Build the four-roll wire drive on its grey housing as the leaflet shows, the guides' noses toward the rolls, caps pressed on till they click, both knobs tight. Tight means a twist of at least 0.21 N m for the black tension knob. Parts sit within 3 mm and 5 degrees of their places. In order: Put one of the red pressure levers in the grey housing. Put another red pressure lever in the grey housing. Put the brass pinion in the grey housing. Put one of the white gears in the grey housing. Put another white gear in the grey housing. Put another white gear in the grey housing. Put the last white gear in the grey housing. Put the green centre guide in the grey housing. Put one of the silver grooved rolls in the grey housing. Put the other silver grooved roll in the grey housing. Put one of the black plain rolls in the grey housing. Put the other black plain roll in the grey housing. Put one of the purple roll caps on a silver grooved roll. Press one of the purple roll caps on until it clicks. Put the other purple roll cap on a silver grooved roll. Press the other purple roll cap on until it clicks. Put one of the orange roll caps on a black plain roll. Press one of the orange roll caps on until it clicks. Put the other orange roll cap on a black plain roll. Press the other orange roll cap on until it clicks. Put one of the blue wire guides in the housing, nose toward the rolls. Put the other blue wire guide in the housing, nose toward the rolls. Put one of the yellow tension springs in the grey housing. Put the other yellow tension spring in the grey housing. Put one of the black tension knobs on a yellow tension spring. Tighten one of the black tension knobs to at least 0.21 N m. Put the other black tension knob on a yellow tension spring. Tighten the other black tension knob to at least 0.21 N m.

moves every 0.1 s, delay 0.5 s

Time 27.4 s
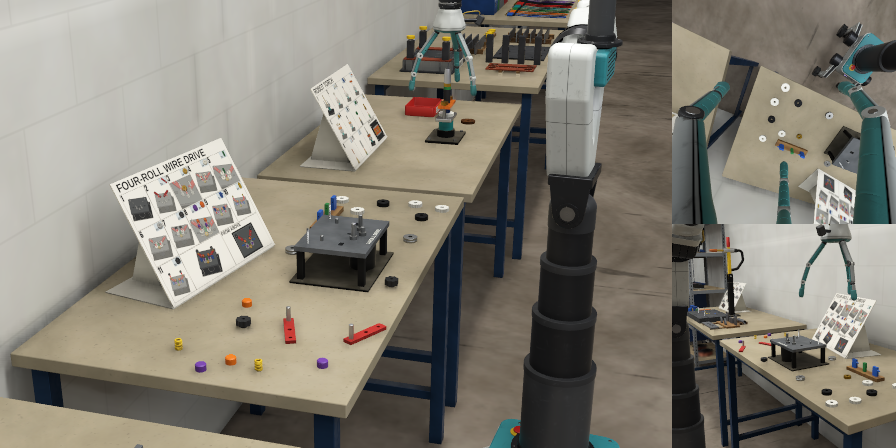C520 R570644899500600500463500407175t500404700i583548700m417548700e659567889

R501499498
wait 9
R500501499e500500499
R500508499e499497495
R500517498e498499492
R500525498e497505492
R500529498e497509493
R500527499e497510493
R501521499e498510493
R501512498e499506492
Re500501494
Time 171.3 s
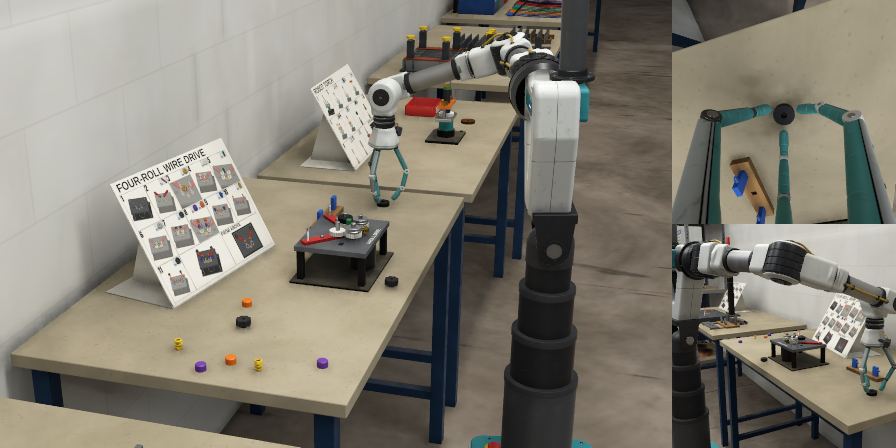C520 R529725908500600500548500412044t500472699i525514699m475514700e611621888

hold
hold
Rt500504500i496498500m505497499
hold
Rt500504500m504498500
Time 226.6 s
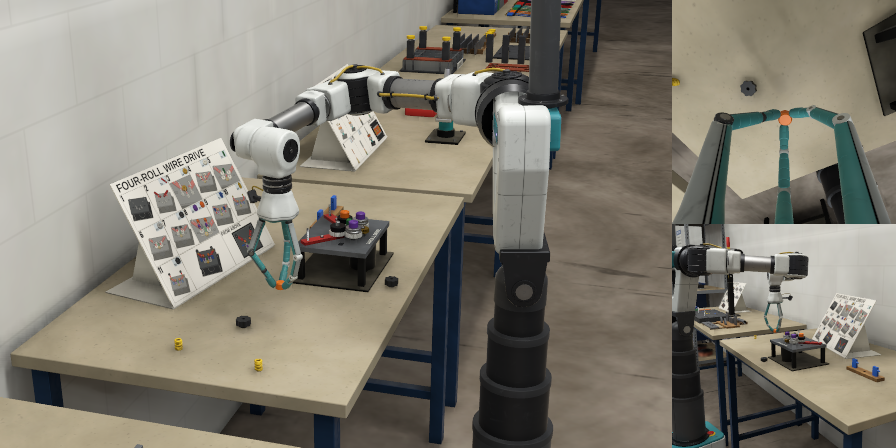C520 R469708727500600499597500524016t500487699i513508699m486508699e513624804

R528481557501505500500e562492531
R528483555501505499500e559495525
R526483552501505499500
R523486547500504499500
R520489541500503500500
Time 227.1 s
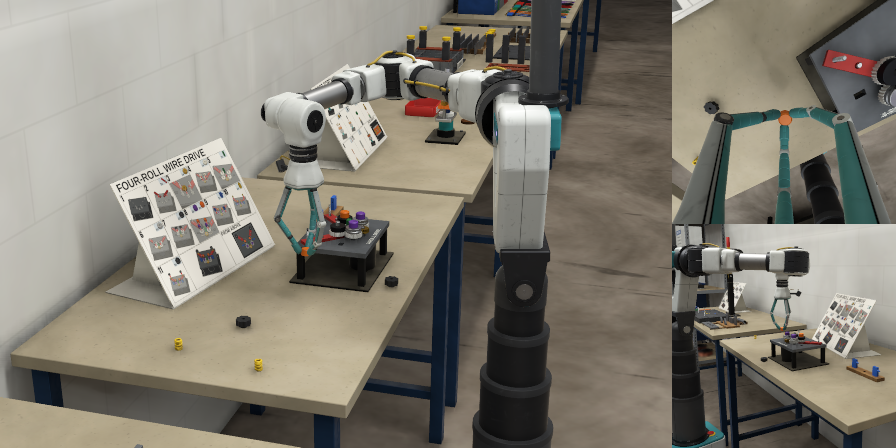C520 R482700753500600499599500517016t500487699i513508699m487509699e536620823

R516495531
R511502521501501500500
R507506512
R503506505
R501504501
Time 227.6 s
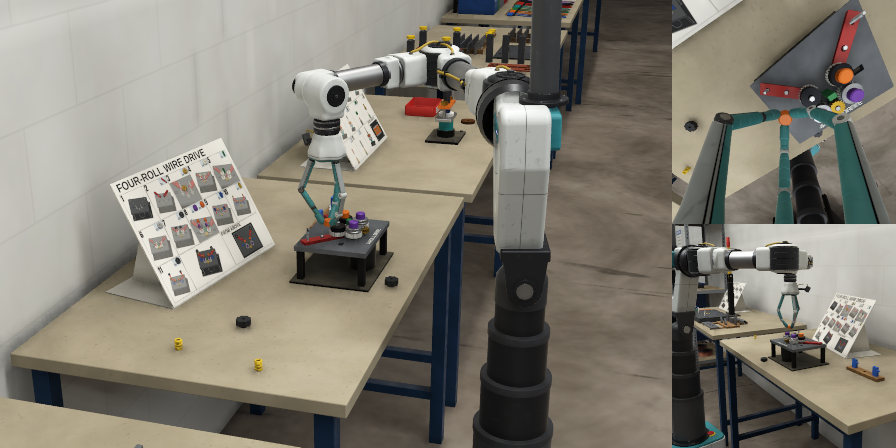C520 R493693778500600499600500510016t500487699i514508699m487509699e562617835

R501502499
hold
Ri485493495
hold
hold
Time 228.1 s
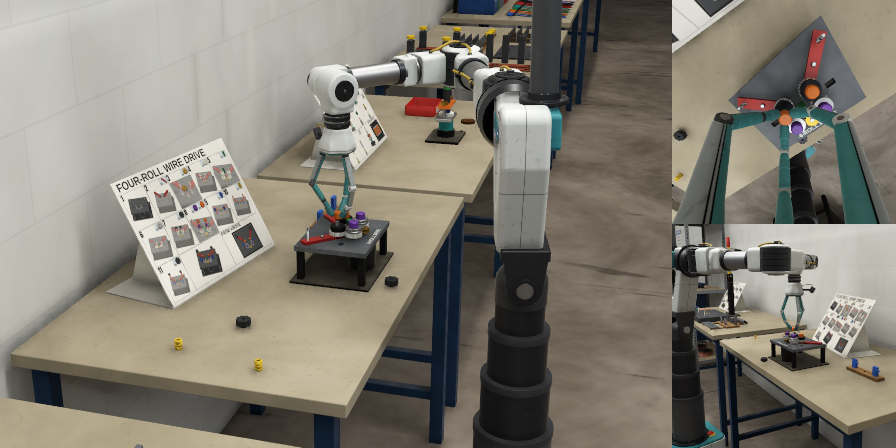C520 R498694788500600500600500508016t500487699i514508699m487509699e572618837

R500499498
R499500498
hold
R500500498
R501500498
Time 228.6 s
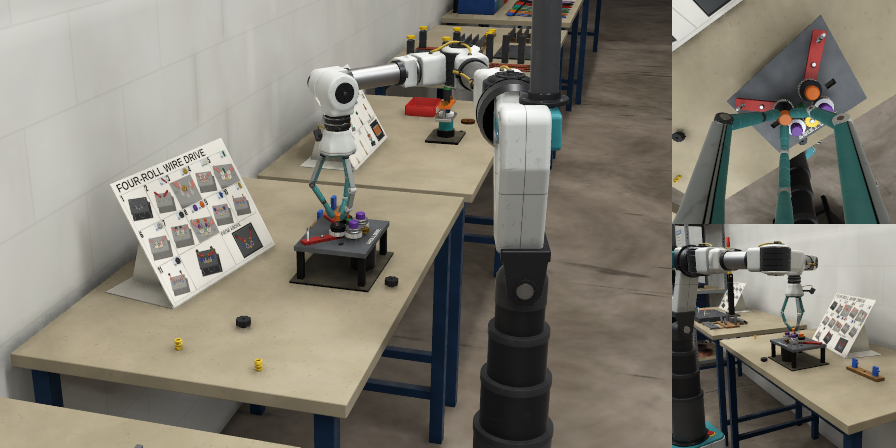C520 R498694788500600500600500508017t500488699i513508699m487509699e572618837

R501502498
R501504499t500508498i484493494
R501505499
R501504499
R501504498
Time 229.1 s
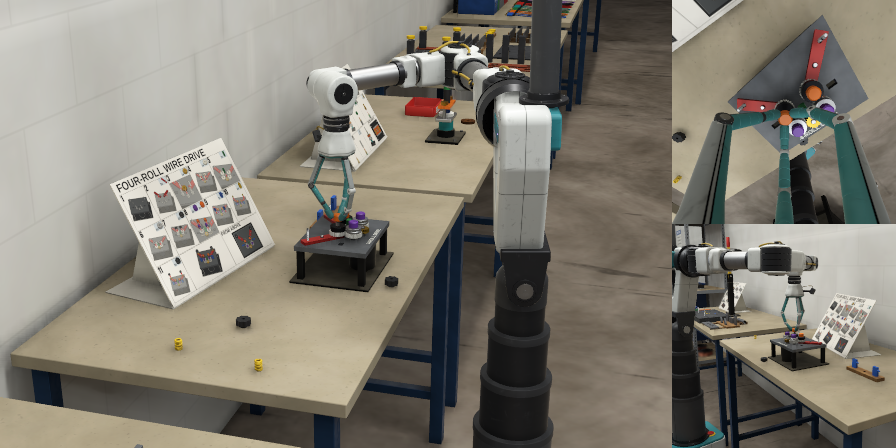C520 R497695788500600500600500508017t500488699i513508699m487509699e572618837

R501503498
hold
R501500499
hold
hold
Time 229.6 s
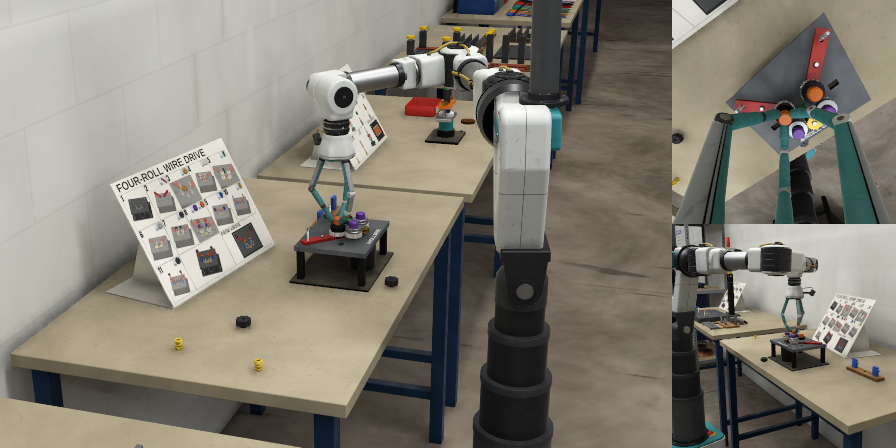C520 R498697788500600500600500508017t500487699i513509699m487509699e571619836

R501499499t500504499i492496498m508497498
Rt500499500i500500501m501500500
Ri501501500m499500500
R501500499t500499500i501501500m499501500
Rt500498500i501501500m499501500
R501498499t500497500i502501500m498502500
R501494499t500493500i505502500m495503500
R501490499i504501499m497501500
R502489499
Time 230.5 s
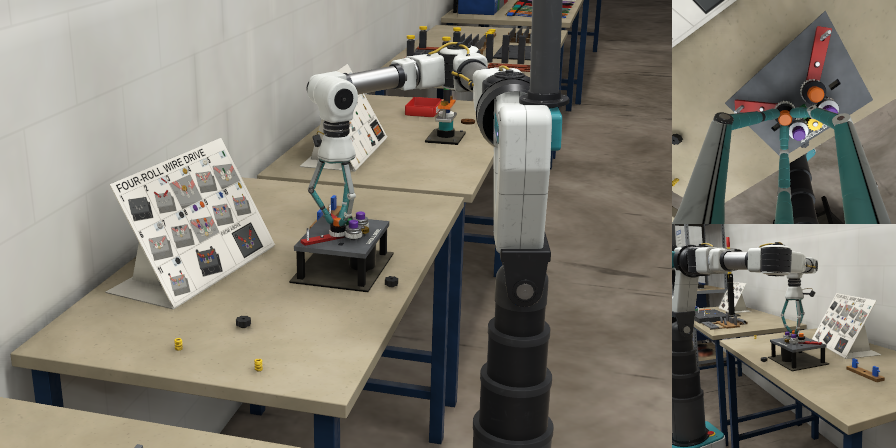C520 R497698788500600500600500508020t500486699i515509700m485509699e571619836

R502490499
hold
R502496499
hold
hold
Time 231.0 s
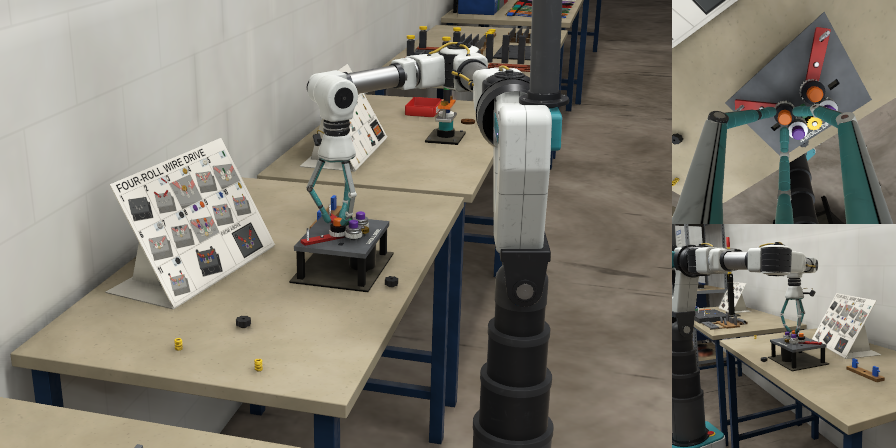C520 R498697788500600500600500508031t500479699i519511700m481512699e572619837

hold
R501500498t500502500i499499500m502499500
Rt500508500i494496500m507496500
R501501499t500512500i491495500m510494500
Rt500506500i490495500m509495500
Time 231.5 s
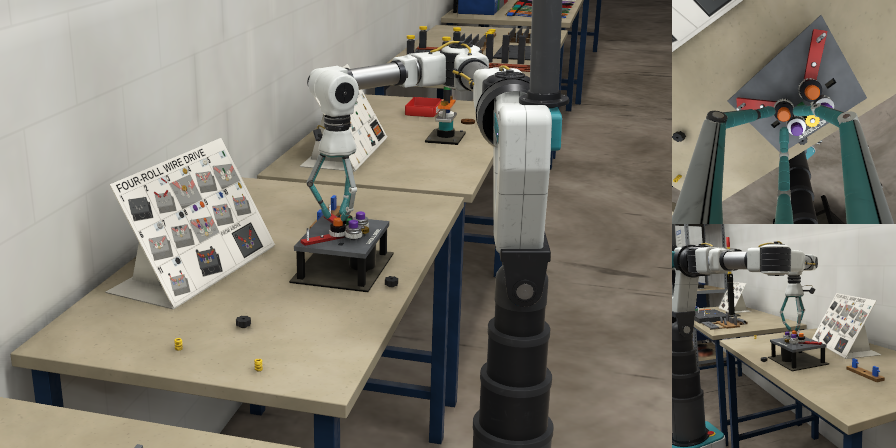C520 R498694788500600500600500508032t500478699i519511699m481511699e572618837

R501500499t500505500i496498500m504497500
R501500498t500501500i501500500m500499500
R501503498t500505498i496498498m505497498
R501506498t500501500i499499500m501500500
R501507499t500502500i498499500m503498499
R500508499t500506498i493496498m508495497
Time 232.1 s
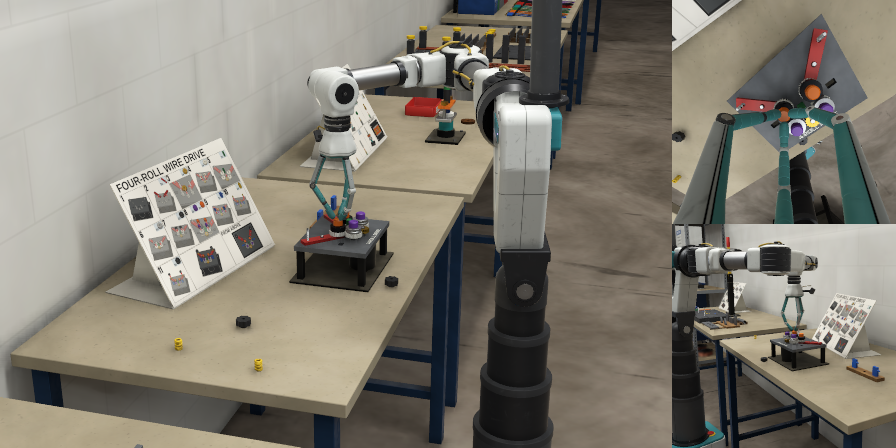C520 R498695788500600500600500508010t500489699i511506699m491506699e572618837

hold
hold
hold
R501499501500499499500t500504499i494496498m507495498
R500490504500497499500t500499500i498499499m501499499
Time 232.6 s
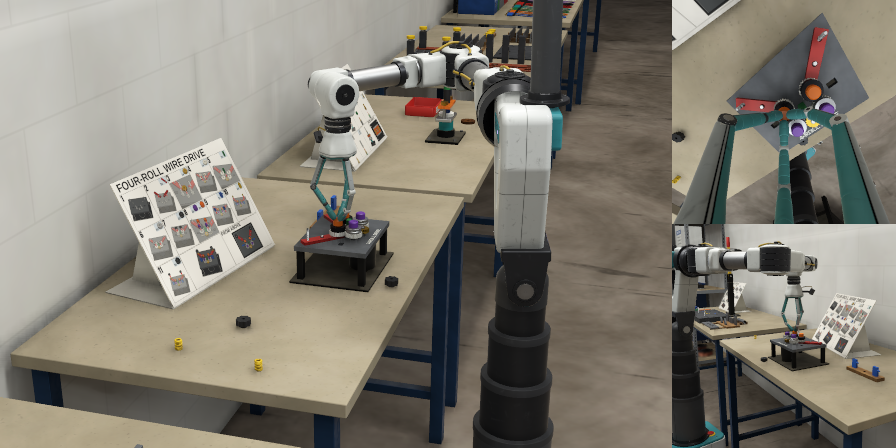C520 R498695788500600500600500508007t500491699i510505699m492505699e572618837

R498484516500492500500t500493501i504502501m495503501
R496482528500486501500t500490501i508505502m491505501
R494487542500480501500
R492494550500476500500
R491499556500474500500
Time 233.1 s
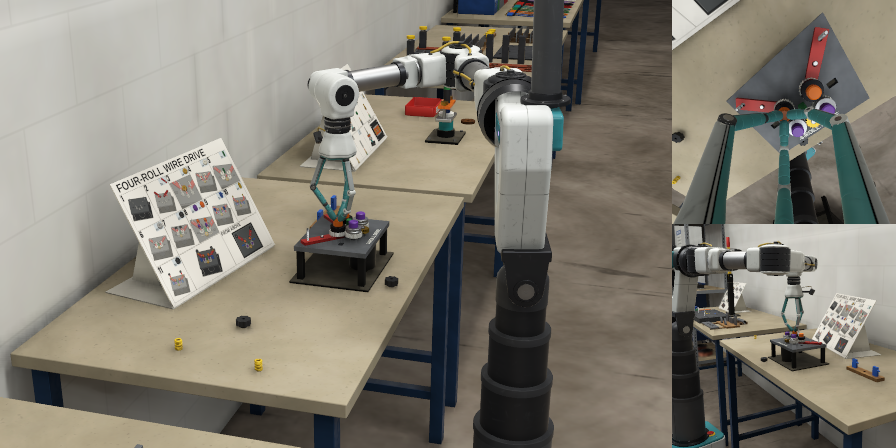C520 R498696788500600500600500508006t500491699i509506698m492505699e572619837

R490502557500474500500i501500500
R491505557501473501500
R491508557501473501500
R491513556501473500500
R491517554501473500500
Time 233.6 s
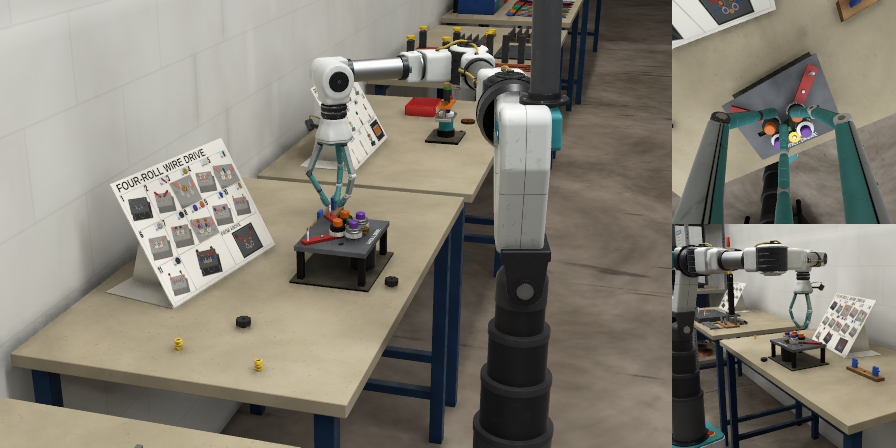C520 R495691802500600500595500531022t500482699i515509699m485508699e577618837

R491522552501473501500
R492525551501473501500
R493527547501475501500e485502500
R494527542501477501500
R494524536501480501500
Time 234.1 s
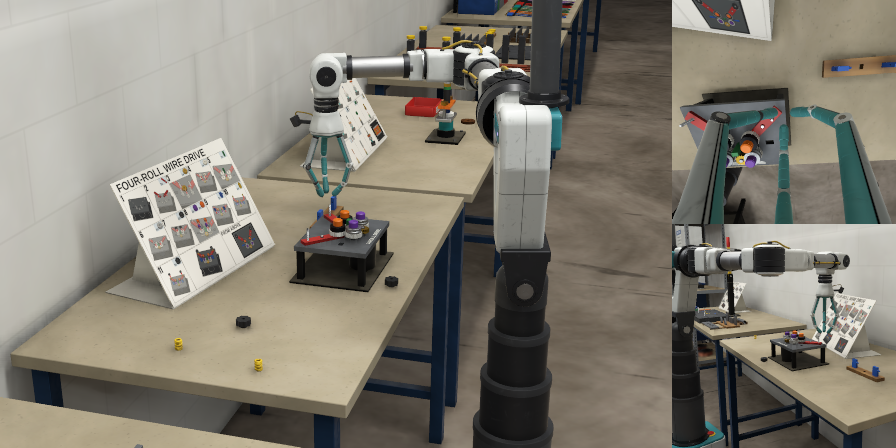C520 R491694828501600499575500567022t500482699i515509699m485509699e579619837

R497522528501485501500
R498519518501491501500
R499516510
R500511503
R501506500
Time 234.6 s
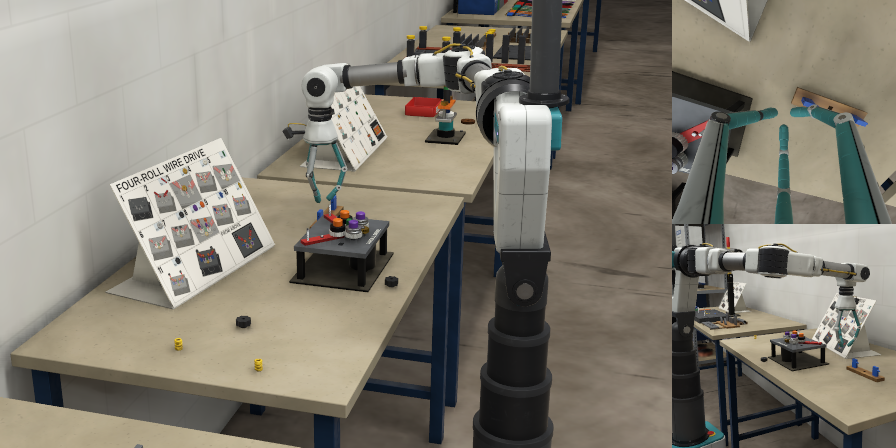C520 R487706851501600499543500590022t500482699i516509699m485509699e574620837

R501502499
R501501499
hold
R501499498
hold
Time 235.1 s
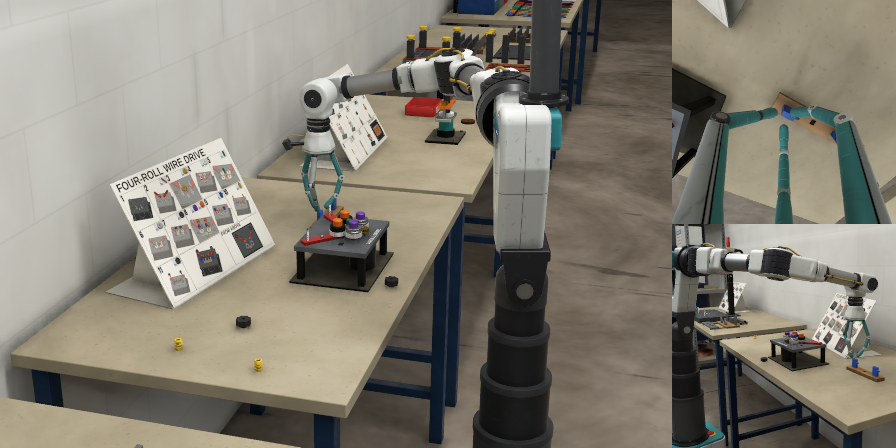C520 R485715860500600500529500596022t500482699i516509699m485509699e570622836

hold
hold
hold
hold
hold
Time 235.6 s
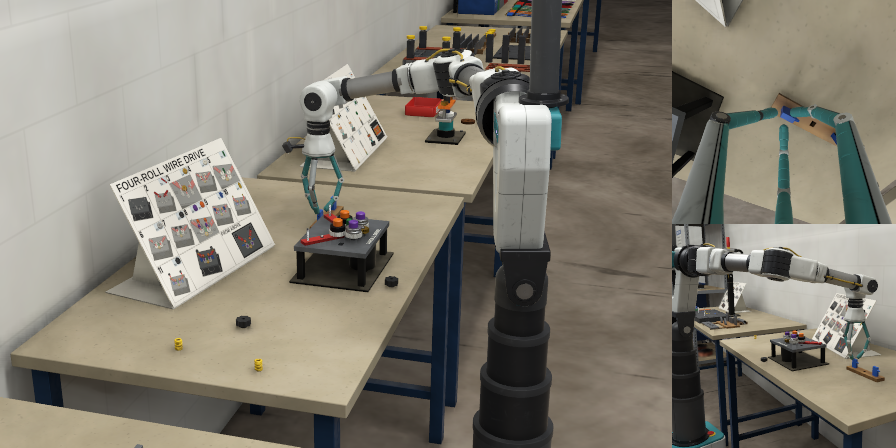C520 R485716860500600500530500596022t500482699i516509699m485509699e570622836

hold
R501497498
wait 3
R502502499500499500500
R502505500500498500500
R502507500
R501508499
R501506498
R501503498
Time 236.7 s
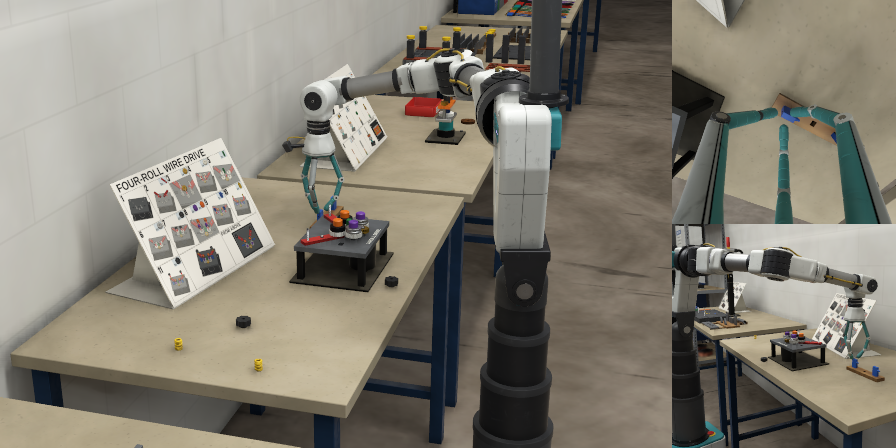C520 R485716860500600500530500596022t500482699i516509699m485509699e570622836

hold
hold
hold
Rt500504500i496498500m504498500
hold
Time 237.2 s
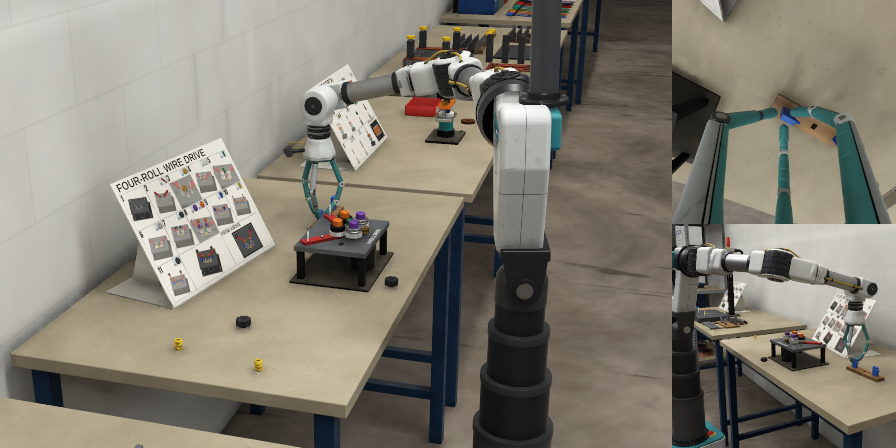C520 R486719860500600500528500596022t500482699i516509699m485509699e569623836

Rt500504500i496498500m504498500
Rt500504500i496498500m504498500
Rt500504500i496498500
Rt500504500i499500500m500500501
Rt500501500i498499499m502499500
R501499499t500504498i492495497m508496497
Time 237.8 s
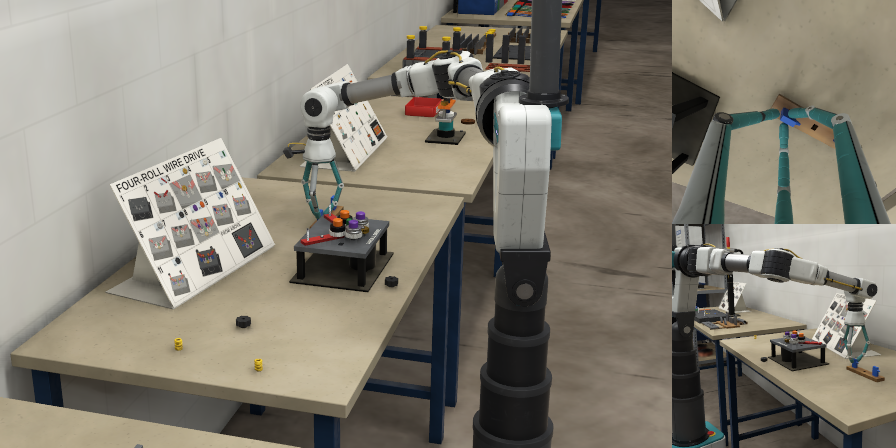C520 R486720860500600500528500596015t500486699i512507699m488507699e569623836

Rt500508497i487492495m513492494
Rt500509496i486492494m514493494
R501495498i486493495
R501488498t500508497i487494495
R502479496500507500500
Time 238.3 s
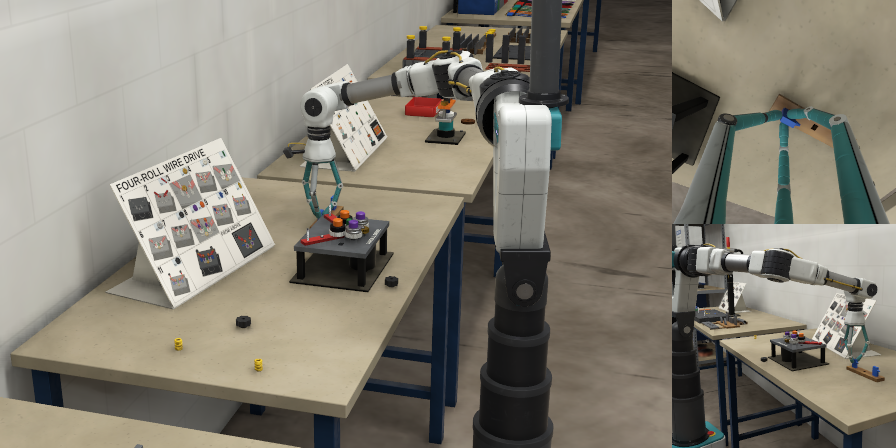C520 R486720860500600500528500596010t500490700i510506700m490506700e569623836

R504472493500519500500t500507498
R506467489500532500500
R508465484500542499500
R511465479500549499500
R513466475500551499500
